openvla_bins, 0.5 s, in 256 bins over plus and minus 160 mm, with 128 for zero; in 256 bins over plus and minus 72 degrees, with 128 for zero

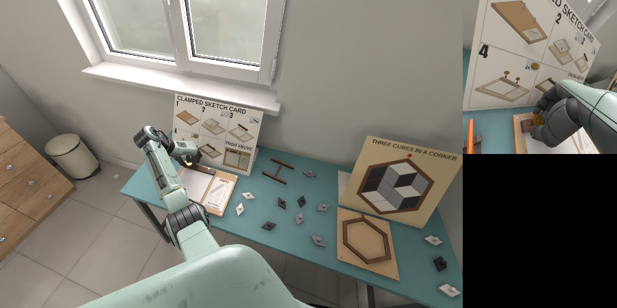R -197 39 904, 0 66 75, 87 -37 33, 21, tips 19 35 148, 31 76 150, 8 75 149, -14 52 68. Base. Head 68 48. Camera 1500, 0 -67 -74

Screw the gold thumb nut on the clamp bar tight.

127 128 128 128 139 141 56 127 121 129 129 133 129 128 132 129 128 128 128 128 128 128 128 128
